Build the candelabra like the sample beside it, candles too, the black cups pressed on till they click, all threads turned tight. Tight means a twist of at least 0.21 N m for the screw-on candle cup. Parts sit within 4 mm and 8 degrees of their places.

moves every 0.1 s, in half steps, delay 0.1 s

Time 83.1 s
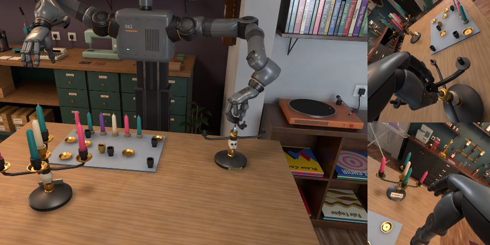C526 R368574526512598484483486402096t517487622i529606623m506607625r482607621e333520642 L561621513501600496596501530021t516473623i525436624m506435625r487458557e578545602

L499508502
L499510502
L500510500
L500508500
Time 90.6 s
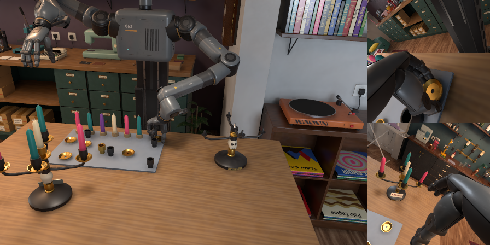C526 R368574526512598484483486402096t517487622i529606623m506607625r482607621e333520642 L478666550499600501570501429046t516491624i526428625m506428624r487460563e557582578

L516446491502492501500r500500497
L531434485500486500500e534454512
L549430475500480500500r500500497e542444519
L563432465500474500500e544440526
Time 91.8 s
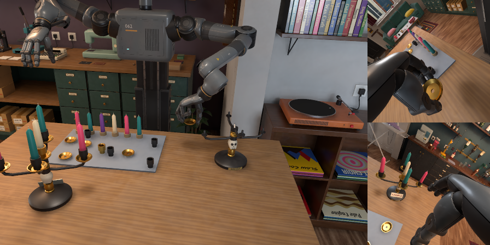C526 R368574526512598484483486402096t517487622i529606623m506607625r482607621e333520642 L516632529499600500597501477046t516491624i526428625m506428624r486457557e575554593

L584462453501466498500
L586462454501466498500e504472512
L586464454500466500500e502472507
L586466454500468500500e501484504
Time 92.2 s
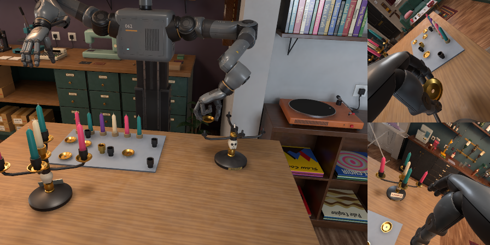C526 R368574526512598484483486402096t517487622i529606623m506607625r482607621e333520642 L537622518499600500600501506046t516491624i526428625m506428624r486457557e577547598

L586470456501470498500
L585474458501472498500
L578484464500476500500
L568494471500480500500
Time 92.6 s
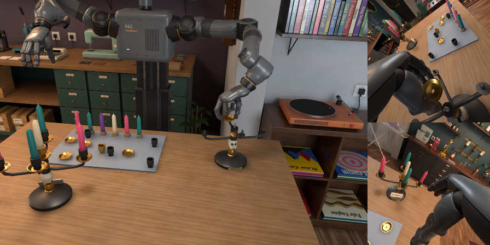C526 R368574526512598484483486402096t517487622i529606623m506607625r482607621e333520642 L554617510500600500597500525046t516491624i526428625m506428624r486457557e576546597

L546508484499486497500
L527516497499492497500
L509514503500496500500
L501504503500498500500
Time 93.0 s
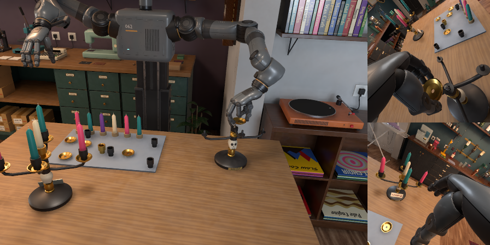C526 R368574526512598484483486402096t517487622i529606623m506607625r482607621e333520642 L563619508500600500594500533046t516491624i526428625m506428624r486457557e576548596

hold
hold
hold
L499500504
L495502509
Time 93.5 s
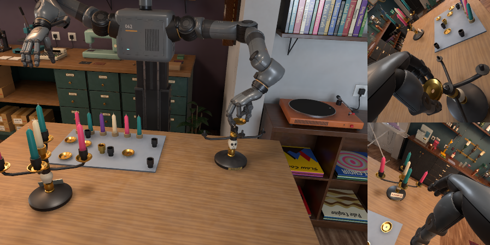C526 R368574526512598484483486402096t517487622i529606623m506607625r482607621e333520642 L562619508500600500594500534046t516491624i526428625m506428624r486457557e576548597

L494502511498500499500
L494500511
L496500511
L494502511
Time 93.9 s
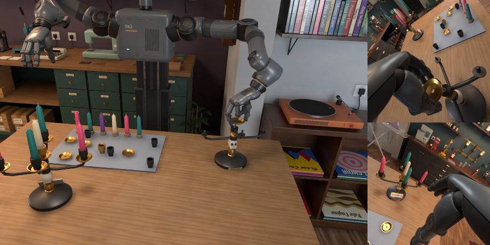C526 R368574526512598484483486402096t517487622i529606623m506607625r482607621e333520642 L561620510500600499594500534046t516491624i526428625m506428624r486457557e577546599

L494504511
L494504511497500501500
L495504509
L495506509
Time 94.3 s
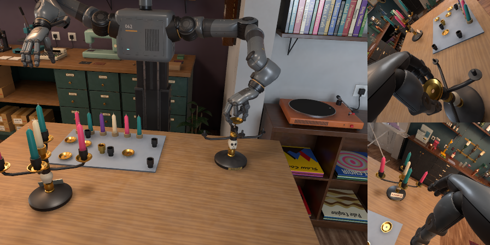C526 R368574526512598484483486402096t517487622i529606623m506607625r482607621e333520642 L560621512500600498594501534046t516491624i526428625m506428624r486457557e578545601

L498508506
L499508504
L499508502
L500508500
